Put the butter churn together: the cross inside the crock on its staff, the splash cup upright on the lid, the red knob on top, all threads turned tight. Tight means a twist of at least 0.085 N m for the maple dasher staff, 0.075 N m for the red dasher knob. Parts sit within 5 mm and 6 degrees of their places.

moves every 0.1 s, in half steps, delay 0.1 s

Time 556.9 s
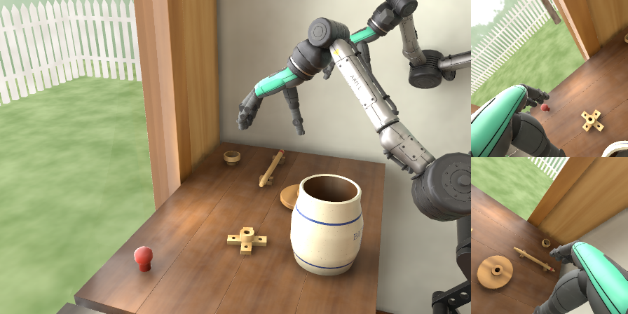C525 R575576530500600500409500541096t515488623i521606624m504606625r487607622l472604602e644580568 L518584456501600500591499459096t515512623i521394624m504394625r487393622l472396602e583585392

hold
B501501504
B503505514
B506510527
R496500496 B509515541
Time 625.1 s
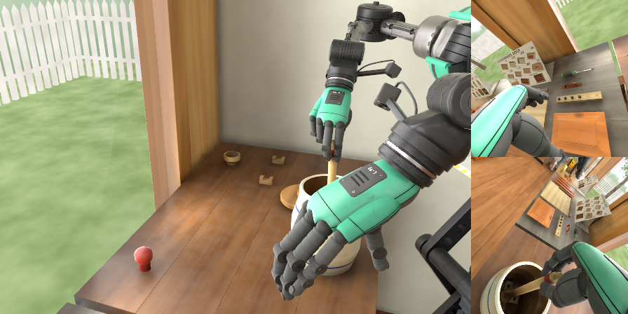C525 R552598454500600500458500409008t515536623i523558625m505560625r490543556l478542551e595544554 L526584343501600500598499518096t515512623i521394624m504394625r487393622l472396602e616585328

R498490500t499521491i499495498
R496490500t499519492m503482490
R496494500t497517493i499497499
R494498500t496518492i499496498
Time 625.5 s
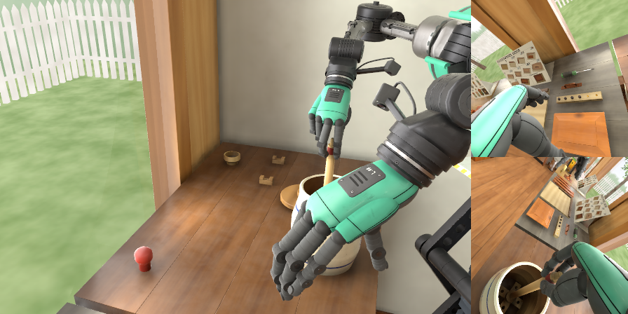C525 R551597454500600500458500409006t517538623i524557624m505561625r490543556l478542551e594544553 L526584343501600500598499518096t515512623i521394624m504394625r487393622l472396602e616585328

R492500500m498482491
R490504500t498521492i499497499m496484492
R492506500
R496506500t501521492m499483490
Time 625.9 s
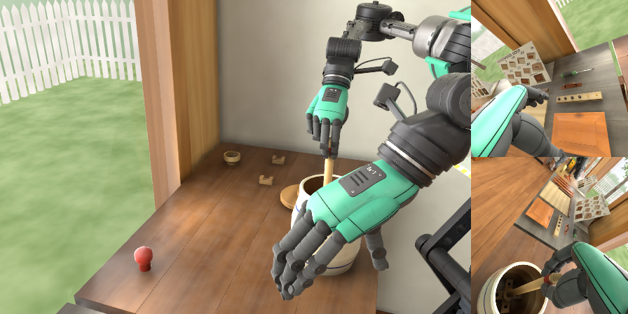C525 R550597454500600500458500409009t513535624i523557624m506560625r490543556l478542551e594544553 L526584343501600500598499518096t515512623i521394624m504394625r487393622l472396602e616585328

R498506500
R500506500
R500504500
Rt502522492i499496499m499482491
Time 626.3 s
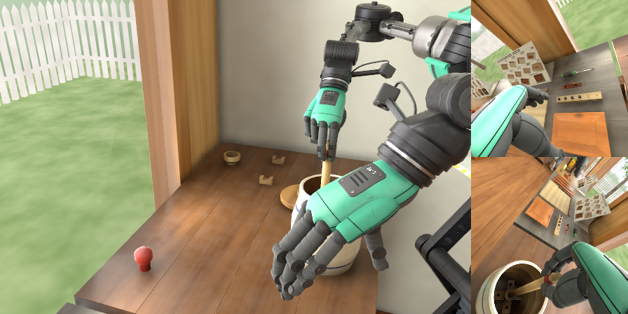C525 R549599454500600500458500409009t513535624i523558625m506560624r490543556l478542551e593544553 L526584343501600500598499518096t515512623i521394624m504394625r487393622l472396602e616585328

hold
hold
hold
R500500500t501520492i500497499m497484492
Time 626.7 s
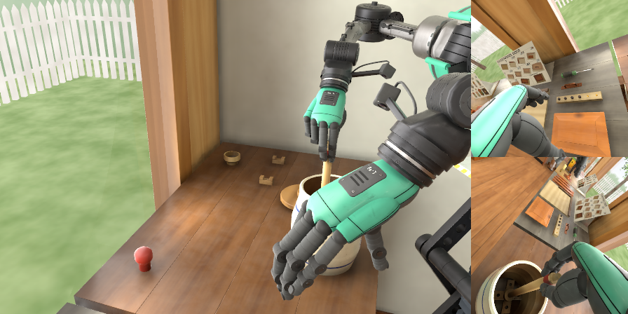C525 R549599454500600500458500409010t514534624i523557625m508560624r490543556l478542551e593544553 L526584343501600500598499518096t515512623i521394624m504394625r487393622l472396602e616585328

R500496500
R500492500t501519493i500498499
R500488500t501520492m499483491
R504490502t501520492i499496499
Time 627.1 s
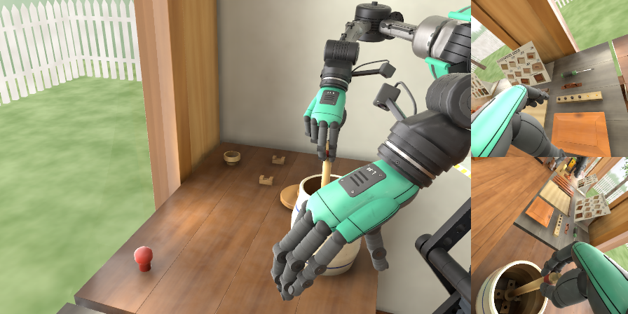C525 R549598454500600500458500409009t515535624i524558625m506560624r490543556l478542551e593544553 L526584343501600500598499518096t515512623i521394624m504394625r487393622l472396602e616585328

R508494502t501521492
R510496504t500522491m499482490
R510498504
R508500504t500521492m496483491
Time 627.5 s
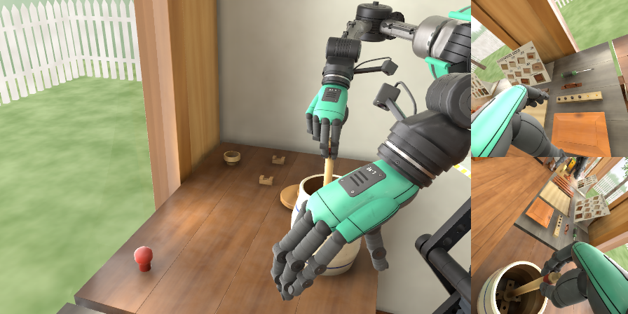C525 R550597455500600500458500409009t516535624i524558625m509560624r490543556l478542551e594544553 L526584343501600500598499518096t515512623i521394624m504394625r487393622l472396602e616585328

R508504502
R506506500t501520493i499497499m496484492
R504506500
R502506500t500517494
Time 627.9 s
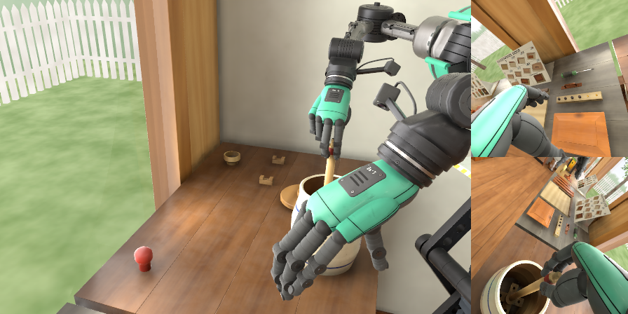C525 R552598455500600500458500409008t516536624i524558625m504560624r490543556l478542551e595545554 L526584343501600500598499518096t515512623i521394624m504394625r488393622l472396602e616585328

Rt499517494
Rt498517494i499498499
R500502502t498516494m500485492
hold
hold
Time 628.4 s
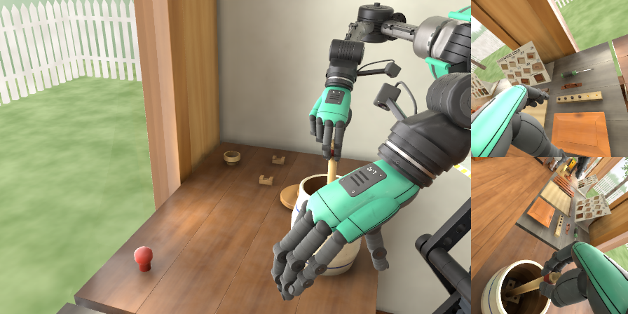C525 R552598455500600500458500409008t517536624i524558625m506560624r490543556l478542551e596545554 L526584343501600500598499518096t515512623i521394624m504394625r488393622l472396602e616585328

R500500500t498518493i499497499m500484492
R500496500
R498492500
R498490500
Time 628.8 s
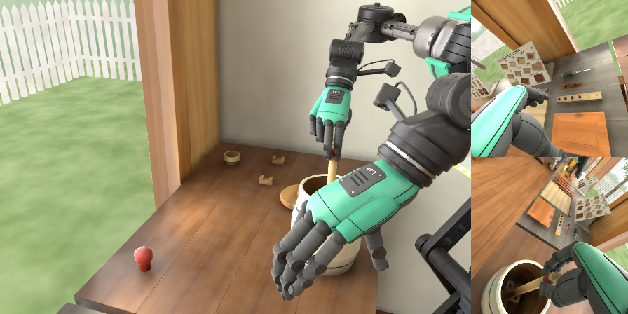C525 R552598455500600500458500409009t517535624i524558625m508560625r490543556l478542551e596545554 L526584343501600500598499518096t515512623i521394624m504394625r488393622l472396602e616585328

R498492500
R498494500
hold
R498498500
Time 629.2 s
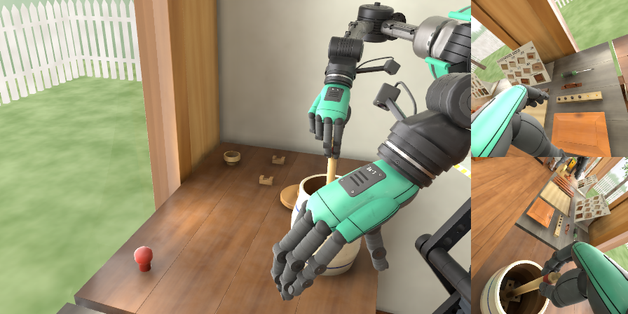C525 R551597455500600500458500409010t516535624i524559625m508560625r490543556l478542551e596545554 L526584343501600500598499518096t515512623i521394624m504394625r487393622l472396602e616585328

R498502500e500492498
R498504500
R500506500
R500506498
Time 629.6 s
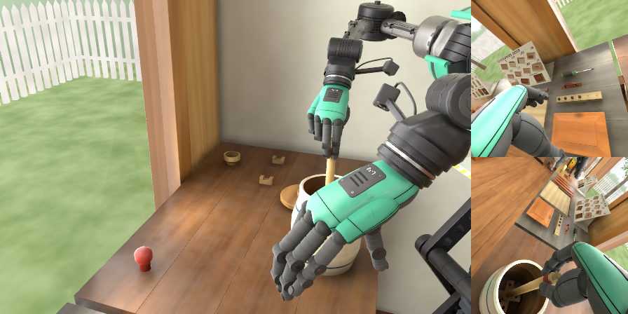C525 R551598455500600500458500409010t516535624i524559625m508560625r490543556l478542551e595544554 L526584343501600500598499518096t515512623i521394624m504394625r487393622l472396602e616585328

R500506498
R500504500
hold
hold
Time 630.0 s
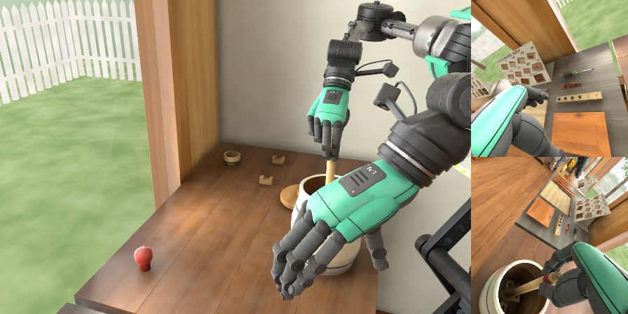C525 R551598455500600500458500409010t516535624i524559625m508560625r490543556l478542551e595544554 L526584343501600500598499518096t515512623i521394624m504394625r487393622l472396602e616585328

hold
Rt499509497i500499499m498492496
R500502500500498500500t500501500i500499500m500499500
R500500500t500499500i500501500m500501500
R500500500500498500500t500499500i500502500m501502500
R498500500500498500500t500499500i500503500m501502500
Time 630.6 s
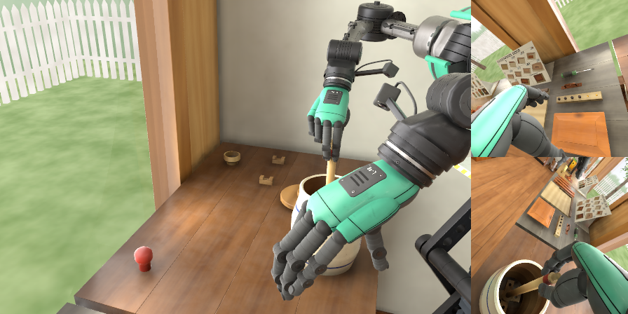C525 R551598455500600500459500409013t517533624i524560625m508561625r490543556l478542551e595544554 L526584343501600500598499518096t515512623i521394624m504394625r488393622l472396602e616585328

R498498500500496500500t500498500i500503500m501503500
R500492500500498500500t499491500i500508500m500508500r500500503l500499503
R500484500500502500500t499486500i500513500m499513500r500499504
R494472504t499483500i500517501m498516501r500498507l501498506
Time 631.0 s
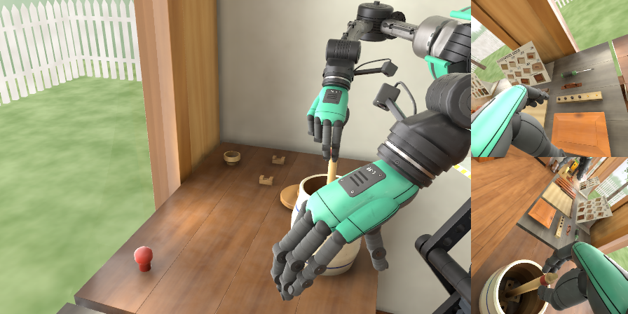C525 R551597455500600500460500409031t516524625i524569625m508570625r490542559l478541553e595544554 L526584343501600500598499518096t515512623i521394624m504394625r487393622l472396602e616585328

R482462508500504500500t499483500i500517501m498517501l501499503
R462458518t499483500i500517500m499517500r500501503l500500503
R446464530t500486500i500513500m500513500r500500502l500500502
R446488548498498496500r500500502
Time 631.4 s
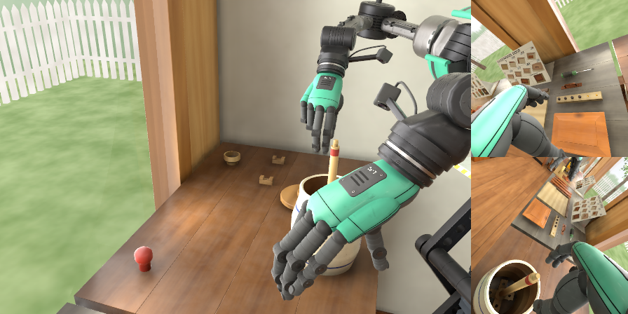C525 R546590458500600500458500409070t515505625i524589626m507590626r490541563l478540557e595543554 L526584343501600500598499518096t515512623i521394624m504394625r487393622l472396602e616585328

R460516562498494494500
R484548578496492492500r500499501l501500501
R505572588496490490500r500499501
R517588594496488490500
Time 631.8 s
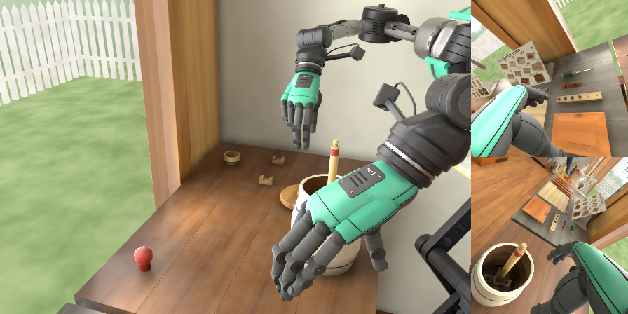C525 R540598474505600497463499407080t515499625i524594626m507594626r490540566l479540559e602548558 L526584343501600500598499518096t515512623i521394624m504394625r487393622l472396602e616585328

R521590592496488490500
R521592592496488488500
R519590592498488488500
R517590594498488488500
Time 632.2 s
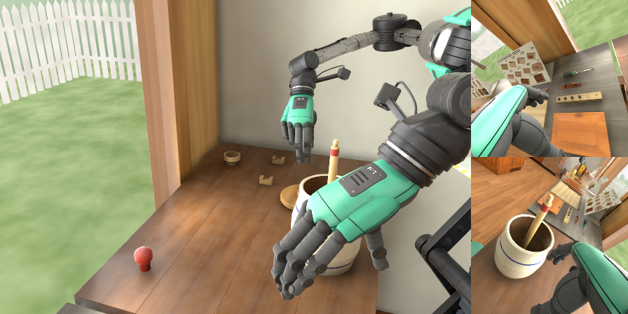C525 R544616493513599495470499404080t515499625i524594626m507594626r490540566l479540559e611553561 L526584343501600500598499518096t515512623i521394624m504394625r487393622l472396602e616585328

R517590592498488488500
R519592592498488488500
R519588588498488490500
R514580574498490492500
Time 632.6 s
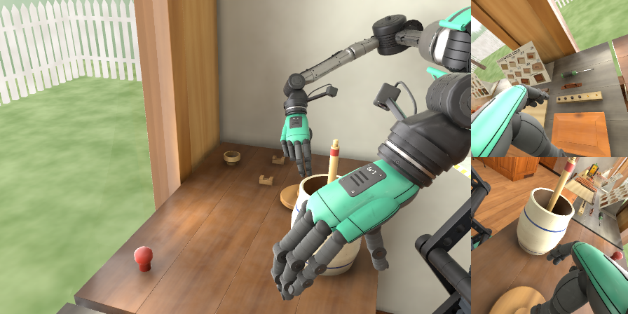C525 R548635511522597495478499402080t515499625i524594626m507594626r490540566l479540559e611554561 L526584343501600500598499518096t515512623i521394624m504394625r488393622l472396602e616585328

R510568556500492492500
R506548532
R504528514
R500512502
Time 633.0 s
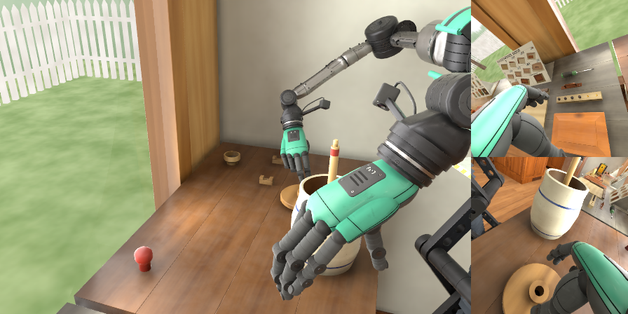C525 R550645519526596495482500402080t515499625i524594626m507594626r490540566l479540559e607555560 L526584343501600500598499518096t515512623i521394624m504394625r487393622l472396602e616585328

R500502500
hold
hold
hold
hold
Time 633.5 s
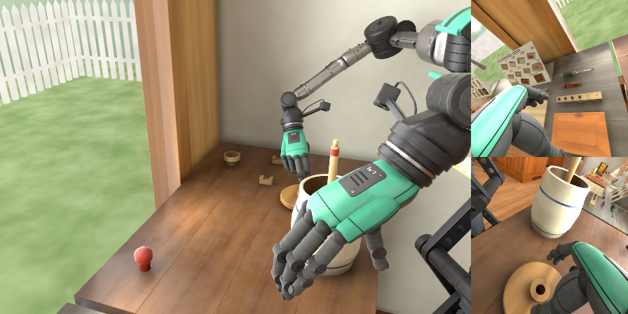C525 R550646519525597496482500402080t515499625i524594626m507594626r490540566l479540559e607555559 L526584343501600500598499518096t515512623i521394624m504394625r487393622l472396602e616585328

hold
R498500500
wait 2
R500500500500498500500
hold
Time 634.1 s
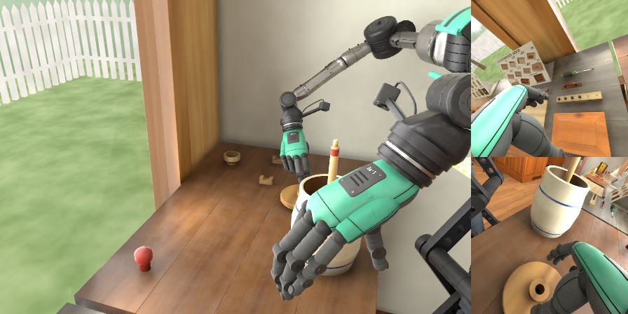C525 R549646519525597496482500402080t515499625i524594626m507594626r490540566l479540559e606555559 L526584343501600500598499518096t515512623i521394624m504394625r487393622l472396602e616585328

R500504500t500505500i500497500m500495500
R500512500t500510500i500491500m500489500
R498526502t500511500i500491500m500489500
R498540504t500510500i500491500m500488500
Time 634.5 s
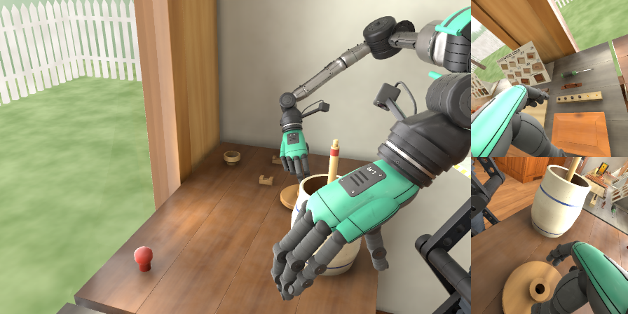C525 R549647519525597496483500402071t515504625i524590626m507589626r490540566l479540559e605556559 L526584343501600500598499518096t515512623i521394624m504394625r488393622l472396602e616585328

R498546504t500510500i500491500m500487500
R498544502t500510500i500490500m500487500
R500534500t500509499i500488499m500494499
R500524500t500508499i500493499m500497499
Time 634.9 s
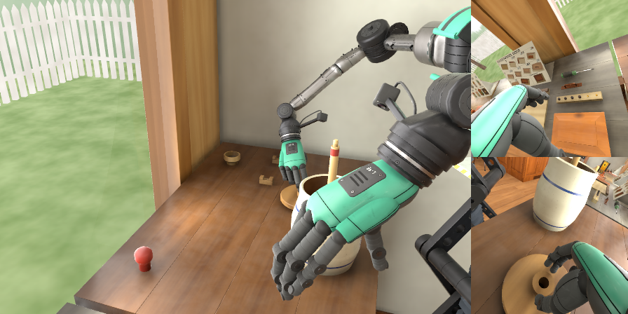C525 R549657520526597496483500401040t515518625i524576626m507571626r490540566l479540559e599558556 L526584343501600500598499518096t515512623i521394624m504394625r488393622l472396602e616585328

R502514500t500505499i499496499m499495498
R502508500t501522495i498489498m499487496r500501498l500500498
Rt503538487i498481495m499480493r500500497
Rt504543483i498479494m499479492r500500497l501500497
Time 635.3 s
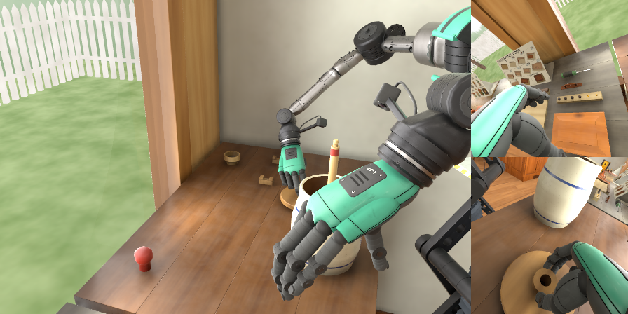C525 R549659520525597496483500402037t515519624i524572625m506570625r490540565l479540559e599559556 L526584343501600500598499518096t515512623i521394624m504394625r487393622l472396602e616585328

Ri498479494m499478492r500500497
Rt504540485i498480494m499479492r500500497l501501498
Rt504536488i498482495m500481493r500500497l500500498
Rt503530491i498485496m500484495r500500497l500500498
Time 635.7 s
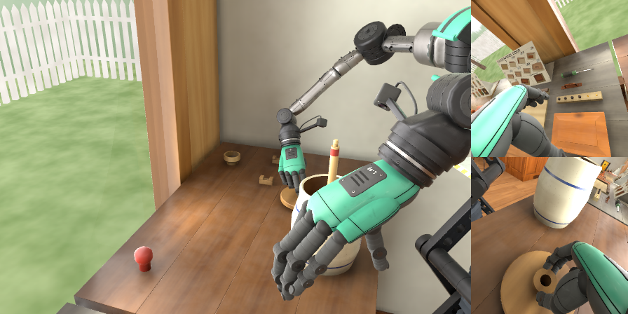C525 R549659520525597495483500402035t515520624i524571625m506570625r490540562l479540555e599559556 L526584343501600500598499518096t515512623i521394624m504394625r487393622l472396602e616585328

Rt502524494i498488497m500487496r500501497l500500498
R502500502t501517496i498492498m499490497r500501497l500501498
R502494500t500515497i499493499m499492498l500501498
R502480498t500514497i499493499r500501498
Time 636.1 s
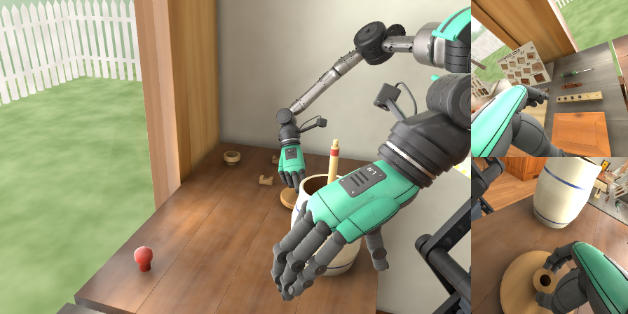C525 R548659520525597496483500402036t516520624i524571625m506570625r490541558l479540553e599559556 L526584343501600500598499518096t515512623i521394624m504394625r487393622l472396602e616585328

R500458494t501517497l500501499
R500432488t502521496i499490498m500489497r500502499
R500408478t502522495
R500392468t502523494i499489497m500488496
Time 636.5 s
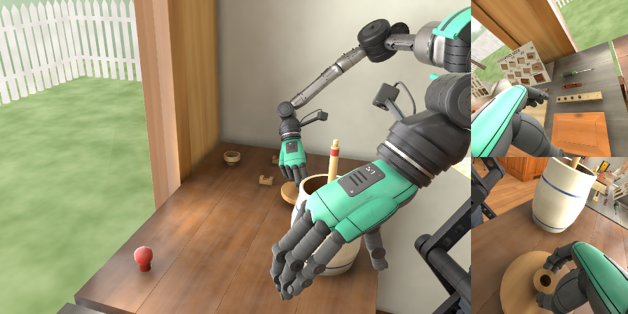C525 R549649518525597496483500402036t515520624i524571626m506570626r490542556l478542551e605556559 L526584343501600500598499518096t515512623i521394624m504394625r488393622l472396602e616585328

R500386462t502524494i498488497
R502384458t502523494
R502384456
R502384456
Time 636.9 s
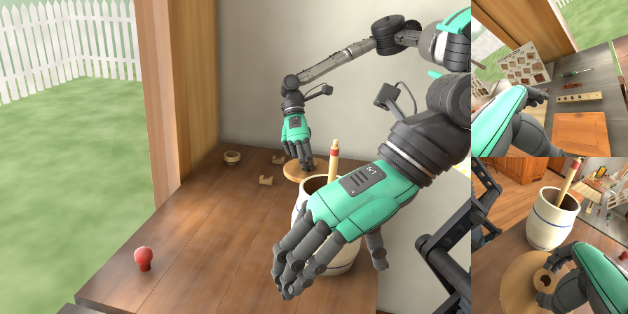C525 R549626510525597496483500402036t515520624i523571625m506569626r490543556l478542551e613553561 L526584343501600500598499518096t515512623i521394624m504394625r488393622l472396602e616585328

R502384456
R502386458
R500386458
R500386456
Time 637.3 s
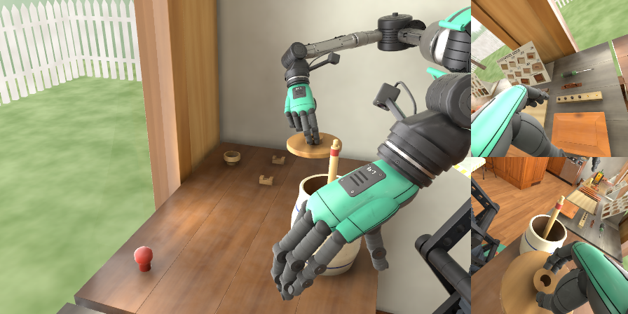C525 R549603502525597496482500402036t515520624i523571625m506569626r490543556l478542551e613552562 L526584343501600500598499518096t515512623i521394624m504394625r487393622l472396602e616585328

R502384456
R502396448
R502414436
R504440418e454478480
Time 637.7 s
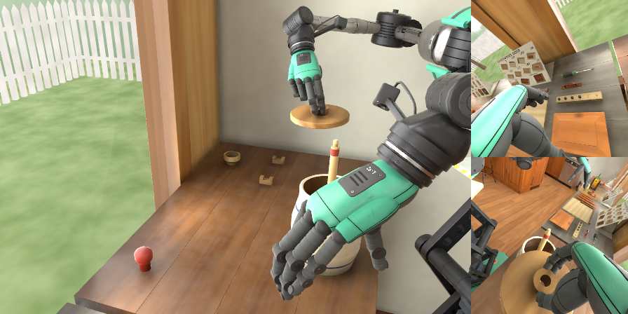C525 R549581492525597496482500402036t515520624i523571625m506569626r490543556l478542551e607549560 L526584343501600500598499518096t515512623i521394624m504394625r487393622l472396602e616585328

R503466400e448474478 Le504496498
R503486388e442472470
R505500384
R505506396
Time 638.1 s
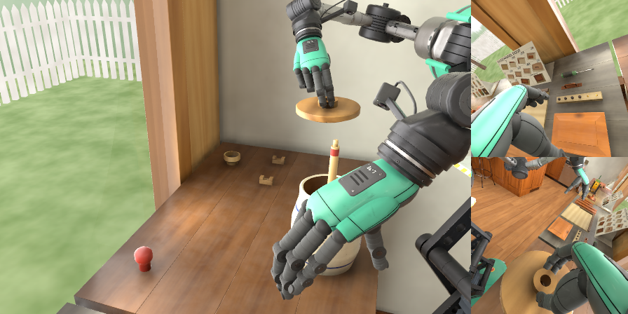C525 R550575474526597496483500401036t515520624i523571625m506569626r490543556l478542551e599545556 L526584343501600500598499518096t515512623i521394624m504394625r488393622l472396602e616585328

R504512418
R502516448
R502516476
R500510494
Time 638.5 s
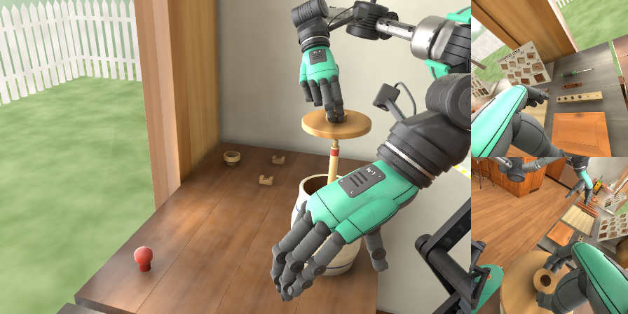C525 R551577457526596496483500401036t515520624i523571625m506570626r490543556l478542551e589542550 L526584343501600500598499518096t515512623i521394624m504394625r487393622l472396602e616585327

hold
hold
hold
hold
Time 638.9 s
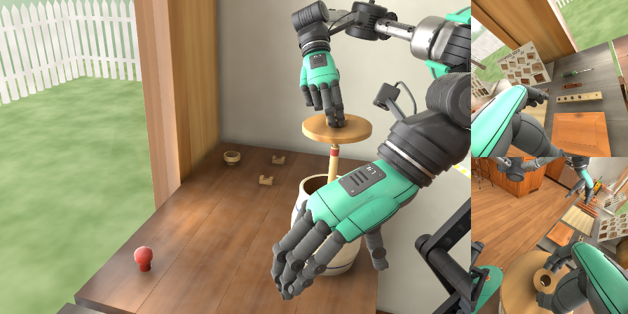C525 R551578456526597495483500402036t515520624i523571625m506569626r490543556l478542551e589542550 L526584343501600500598499518096t515512623i521394624m504394625r487393622l472396602e616585328

R502506498500500502500
R504512498500500506500
R504516498500500506500
R504518498500500504500
R502520498
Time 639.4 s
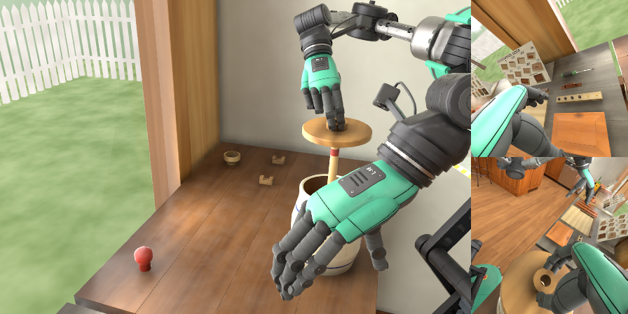C525 R551580456523597495483499402036t515520624i523571625m506569626r490543556l478542551e589543550 L526584343501600500598499518096t515512623i521394624m504394625r487393622l472396602e616585327

R502518498
R500516500
R500516500
R500512500
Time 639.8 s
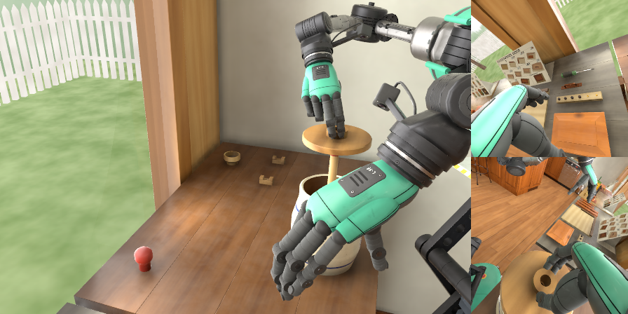C525 R551584455522597495483499402036t515520624i523571625m506569626r490543556l478542551e589544550 L526584343501600500598499518096t515512623i521394624m504394625r487393622l472396602e616585327

R502508500
hold
R500500500
hold
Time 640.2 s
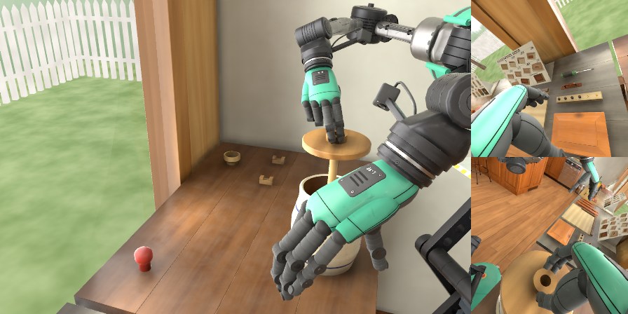C525 R551587455522597495483499402036t515520624i523571625m506569626r490543556l478542551e590545550 L526584343501600500598499518096t515512623i521394624m504394625r487393622l472396602e616585327

hold
R500510500
R500524500
R500544500
R500560500e498508500
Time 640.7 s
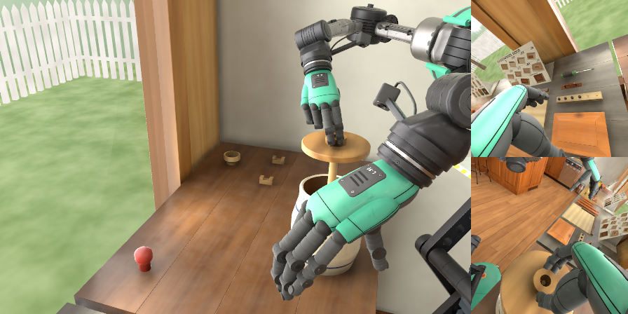C525 R551590455522597495483499402036t515520624i523571625m506569626r490543556l478542551e589546550 L526584343501600500598499518096t515512623i521394624m504394625r487393622l472396602e616585327

R500570500
R500570500
R500566500t501523494i499489497
R500554500
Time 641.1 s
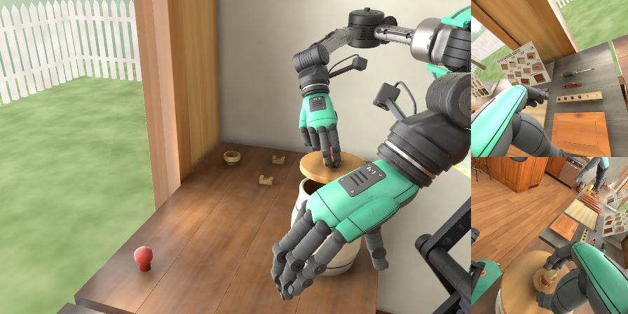C525 R551602455522597495483499402036t515520624i523571625m506569626r490543556l478542551e589548550 L526584343501600500598499518096t515512623i521394624m504394625r487393622l472396602e616585328

R500540500
R500528500
R500516500t502524494m500487495
R500508500
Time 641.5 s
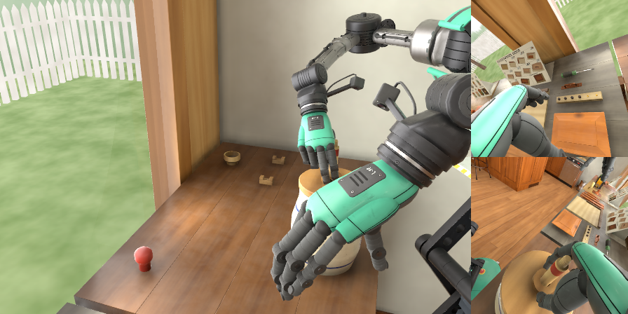C525 R551612455522597495483499402036t514520624i524571625m506570626r490543556l478542551e588551550 L526584343501600500598499518096t515512623i521394624m504394625r487393622l472396602e616585328

R500502500
Ri499488497
Rt502525493
hold
R500502500t501519496i499491498m500490497
R500502500500498500500t500507499i499497499m500497499
Rt500499500i500501500m500501500
